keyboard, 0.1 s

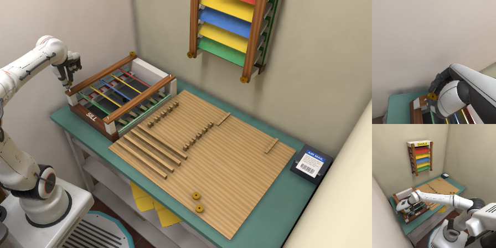R -510 853 1077, 0 100 4, -20 -4 98, 19, tips 23 48 176, 34 86 177, 9 89 178, -15 60 80, -31 59 73. Base. Camera 1034, 1 72 70, 100 -2 0

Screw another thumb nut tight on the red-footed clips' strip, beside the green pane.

> a1 f5 x15
